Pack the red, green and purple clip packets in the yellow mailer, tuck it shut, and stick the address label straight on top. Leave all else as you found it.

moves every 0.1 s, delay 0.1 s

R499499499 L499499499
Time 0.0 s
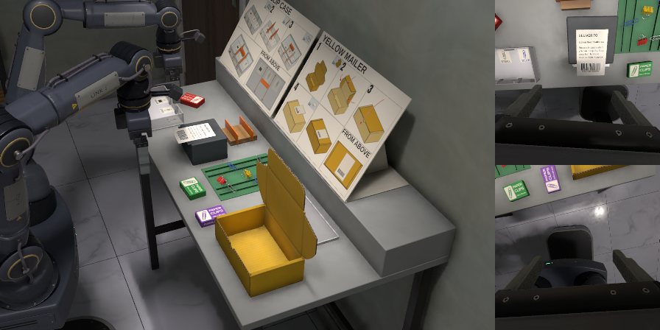C535 R441696533500600500526500403110e393642471 L448715642500600500526500403110e373649620

B503496503
B510486510
B520475519
R502501497 B528466526
L501500499 B533460531
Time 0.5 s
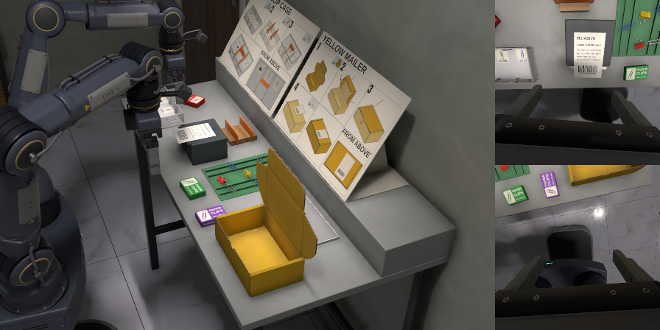C535 R451695530500600500531500405110e406642466 L452715639500600500531500405110e379649614

B531460530
B528464527
B521473520
B511486511
hold
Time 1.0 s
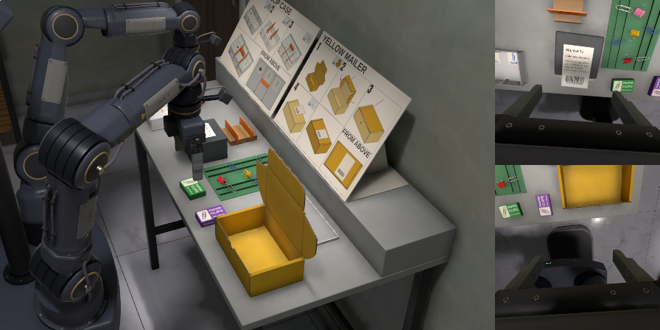C535 R469696526499600500539500408110e428642459 L460715635500600500539500408110e388649604

hold
hold
hold
hold
hold
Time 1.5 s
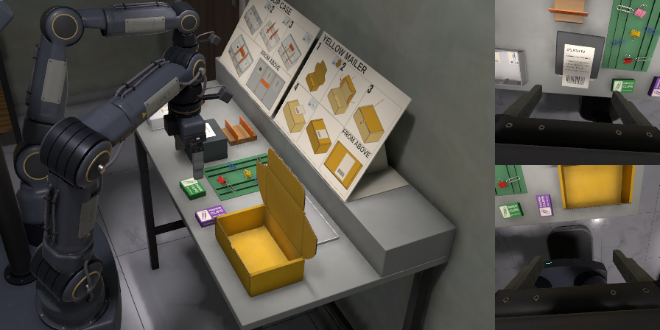C535 R468696527500600500539500408110e429642460 L460715636500600500539500408110e388649604

hold
R499502499 L499502499
R499509499e500509500 L499509499e501509500
R499517499e501518501 L499517500e501518500
R499520499e501522501 L500520500e501522500
R500519500e500521501 L500518499e501521500
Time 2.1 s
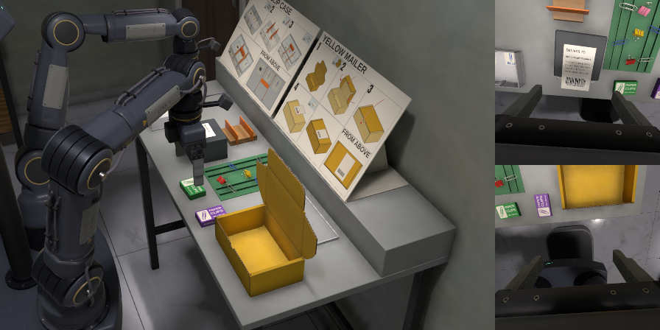C535 R468702527500600500539500408110e429648459 L459722636500600500539500408110e388655604

R499513500e500516501 L499512499e500516500
L499504499
hold
hold
hold
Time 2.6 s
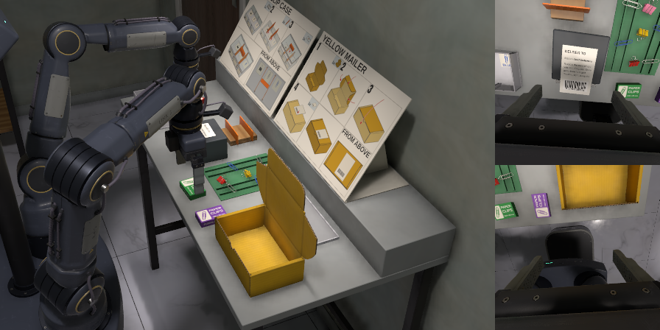C535 R468706527500600500539500408110e428652460 L460725636500600500539500408110e388659604

hold
R507505489 L502502486500500500496
R516511478500500500497 L506506471500500500490
R523515470 L510508457500499500500
R526517466500500500495 L512509448500499500484
R528519463 L513511442
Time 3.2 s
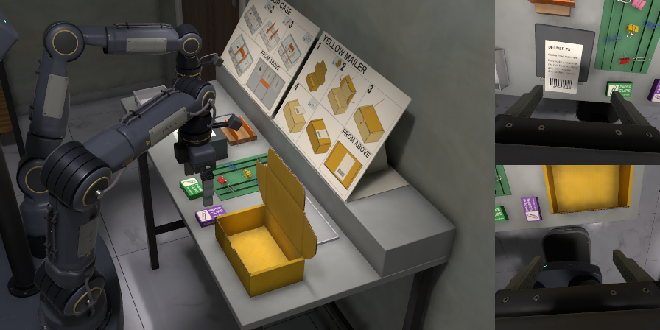C535 R476711518499600500539500408105e427652456 L463728622500600500540500408095e389657601

R529519461 L513512439500499500493
R529519462 L513512441
R529519463500500499497 L513512441500499499493
R529519463 L513512441
R529519462 L513512440499499500495
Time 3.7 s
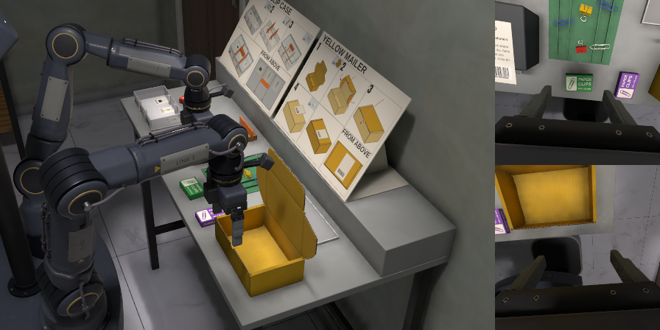C535 R492722497500600500539500408102e428653454 L470735590500600501541501409080e396657593

R528519463 L512511445
R528519464500500499497 L511509450500499499497
R527518465 L508507462
R527517466 L505505472
R521513474 L502502487499500500500
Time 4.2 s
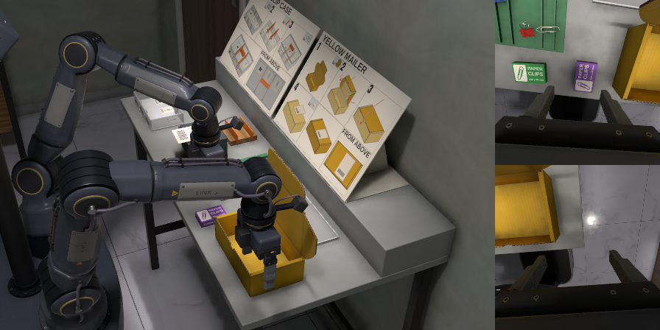C535 R508733476500600500539500408099e436655455 L476741563500600501543501410072e405658585

R514509482 L500500496
R506504491
hold
R499499500
hold
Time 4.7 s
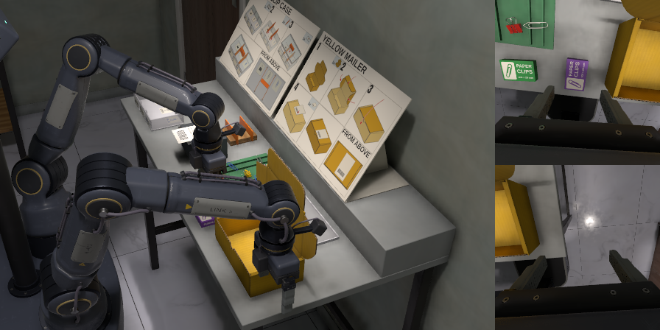C535 R513736470500600500539500408099e439656456 L477741561500600500543500410072e406658585

hold
hold
R498498501 L498499501
hold
R498498501
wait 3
L499510501500501500500
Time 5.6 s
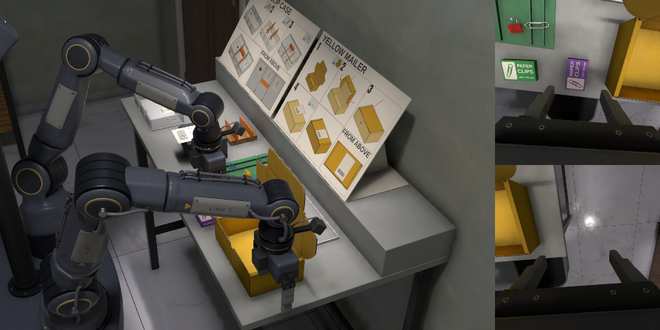C535 R513736470500600500539500408099e439656456 L477741561500600500543500410072e405658585

L499522502500502500497
L499530502500503500500
L499532501
L499532501500502500500
L499528501
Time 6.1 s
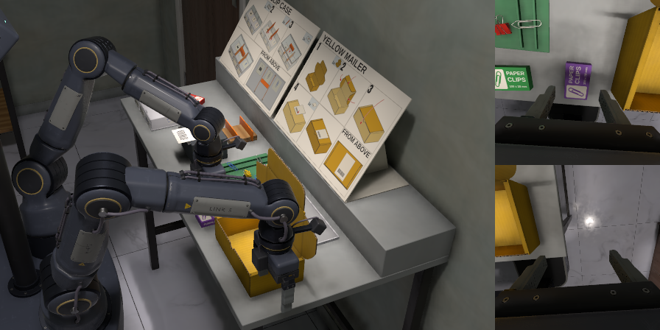C535 R513736470500600500539500408099e439656456 L477755562500600500539500408069e411661585

L499523501500500499500
L499518500
L499509500
hold
hold
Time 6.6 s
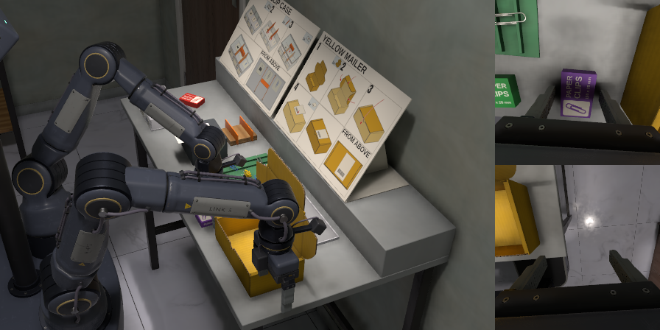C535 R513736470500600500539500408099e439656456 L477765562500600500539500408069e415663584

L499499500500500500467
hold
hold
hold
hold
hold
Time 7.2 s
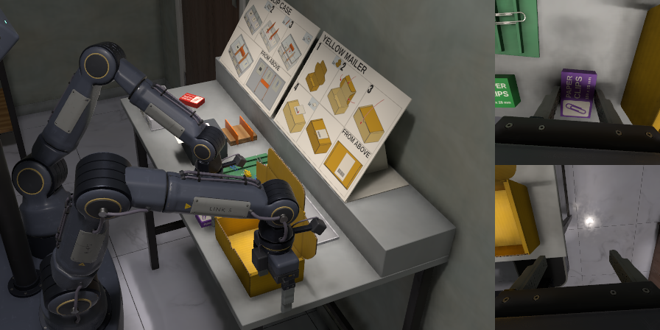C535 R513736470500600500539500408099e439656456 L477765562500600500539500408048e415663584

hold
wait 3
L499486501
L499471501
L499460500
L501454498
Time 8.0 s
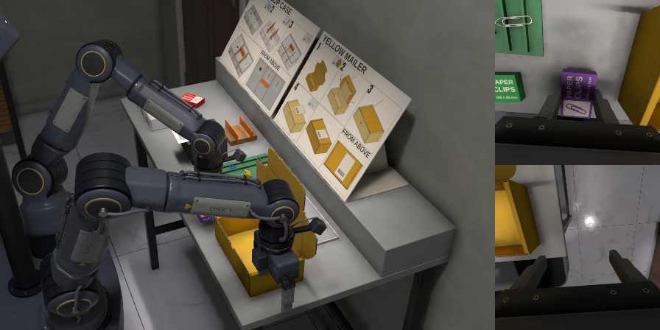C535 R513736470500600500539500408099e439656456 L477757562500600500539500408047e410661585

L509457488
L518466475
L526482463
L531495456
L531503456
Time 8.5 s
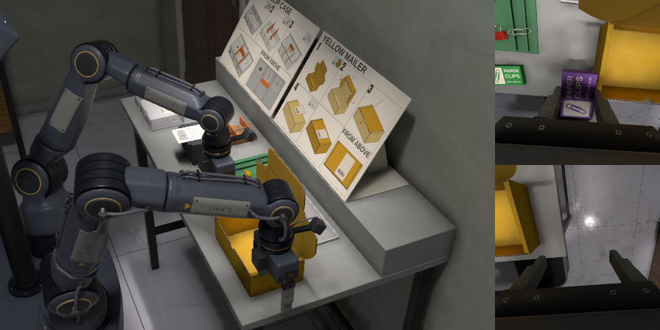C535 R513736470500600500539500408099e439656456 L486740549500600500539500408047e417664576

L528503458
L526503460
L524504463
L519503470
L513502478
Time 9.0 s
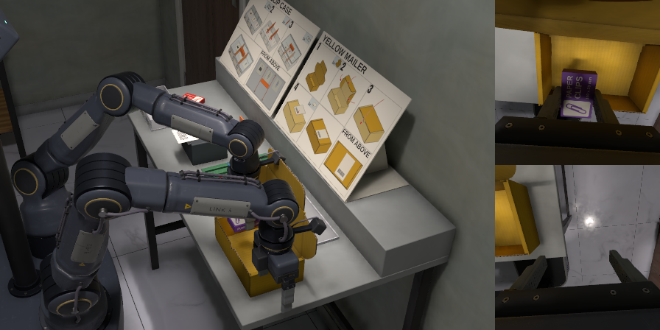C535 R513736470500600500539500408099e438656456 L501742527500600501539501408047e431676559

L507501489
L501500497
hold
hold
L501509502
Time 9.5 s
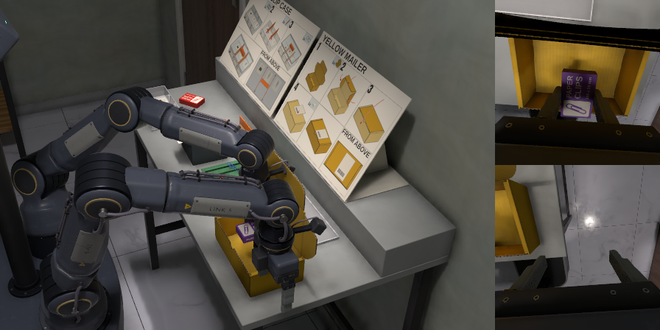C535 R513736470500600500539500408099e438656456 L504742523500600500539500408047e433679557

L503520503
L505528504
L505529504
L504529503
L502525502
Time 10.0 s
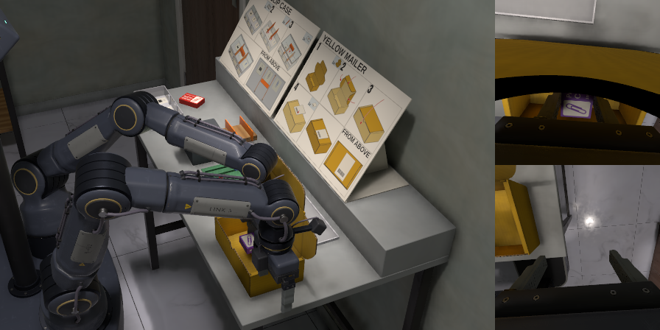C535 R513736470500600500539500408099e438656456 L506755524500600500539500408047e437684557

L501518502
L499513501500500500516
L498507501
hold
hold
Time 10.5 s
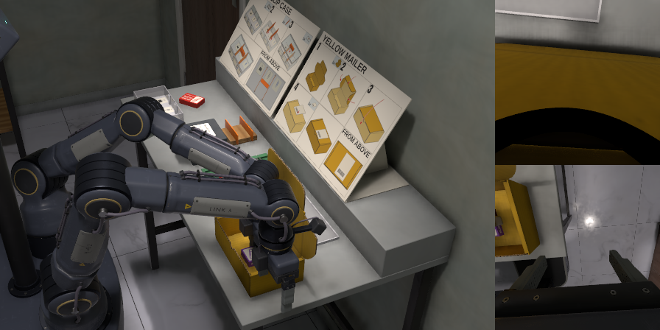C535 R513736470500600500539500408099e438656456 L507764525500600500539500408057e438685557

L499499500
hold
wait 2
L497486499
L494472498e494491504
L492460498
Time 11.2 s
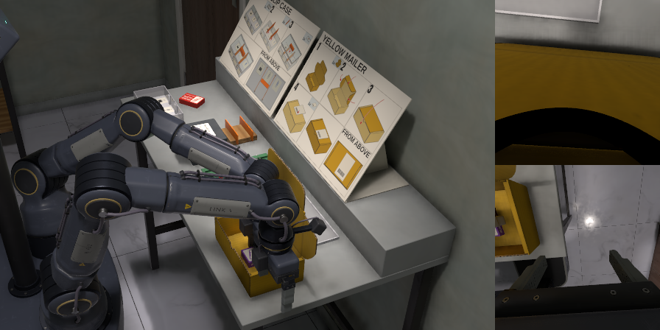C535 R513736470500600500539500408099e438656456 L506760524500600500539500408063e437683558

R498499503 L491456501
R493500513 L488459512500499499500
R488500526 L485467528501497498504
R482500540 L484481546502496498500
R477501550 L484493556502495498506
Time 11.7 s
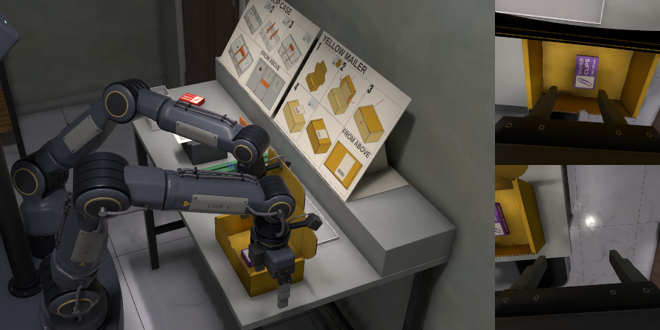C535 R510736478500600500539500408099e437655457 L501740532502600501542500409063e427671566

R476501554 L484500559502495498500
R476501556 L484500559503495497503
R475501557 L484499559503494497500
R475500556501499500500 L484499558503494497503
R475501556 L484499559503495497500
